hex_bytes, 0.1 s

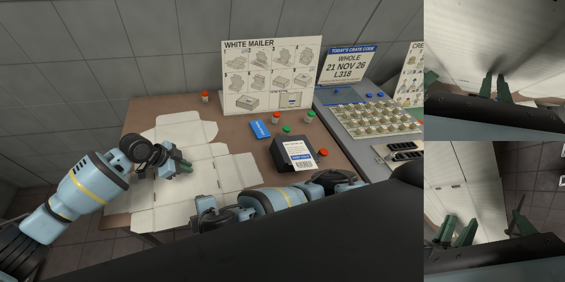R -30 557 161, -23 87 44, 21 49 -85, 76. L -82 549 311, 57 80 16, -25 -2 97, 13. Base. Head -15 52. Camera 1367, 0 79 62, 100 0 0

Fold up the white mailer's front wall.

7ED7B179476B80D812739800800800800800800DFE800800800800800
